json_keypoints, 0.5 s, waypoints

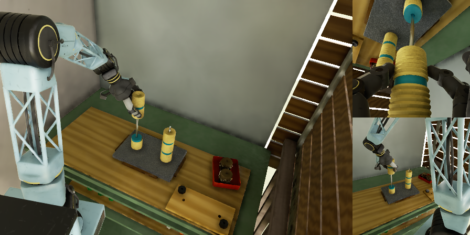R 616 -126 285, 15 -50 -85, 96 29 0, 51, tips 0 -39 175, 30 94 177, 0 36 178, -30 100 175. Camera -345 -345 1062, 77 3 -64, 13 -98 12
{"arm": {"points": [597.9, -65.2, 386.8, 582.0, -135.7, 284.7, 650.0, -115.3, 284.7], "thumb": [0.0, -38.6, 175.5], "index": [30.3, 94.1, 176.6], "middle": [0.0, 35.8, 177.8], "ring": [-30.3, 99.6, 174.8]}}

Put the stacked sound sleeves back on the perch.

{"arm": {"points": [597.6, -64.7, 299.2, 588.3, -133.2, 197.0, 642.9, -116.9, 197.0], "thumb": [0.0, -21.0, 171.6], "index": [30.3, 94.0, 176.7], "middle": [0.0, 7.7, 169.7], "ring": [-30.3, 99.3, 174.9]}}
